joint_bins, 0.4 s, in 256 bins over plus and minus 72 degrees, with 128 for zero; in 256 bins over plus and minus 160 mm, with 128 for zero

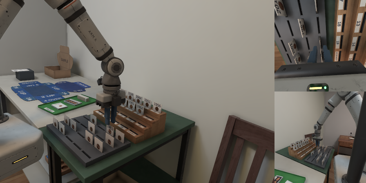R joints -62 26 115 0 39 -104, 281 414 899, 0 0 -100, 23 97 0, 17. Torso joints 472. Base. Camera 733 -135 1238, -50 82 -28, 84 54 8

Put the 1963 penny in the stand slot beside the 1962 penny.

128 130 129 128 125 127 40 128 128 128 128
